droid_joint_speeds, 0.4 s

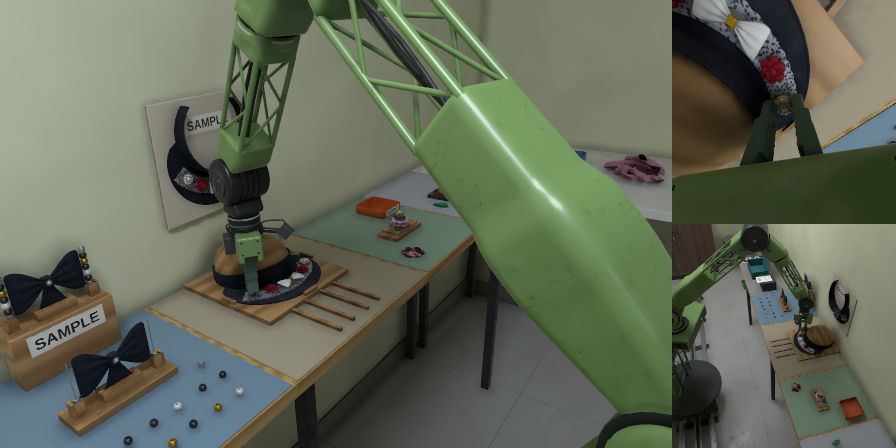R joints -6 45 106 0 29 112, 837 89 32, 0 0 -100, -96 28 0, 21. Torso joints 616. Base. Camera -49 427 558, 78 -49 -38, -54 -84 -4

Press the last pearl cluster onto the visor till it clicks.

[0.00, 0.04, 0.01, 0.00, -0.05, 0.00, 1.00, 0.000, 0.000, 0.000, 0.000]
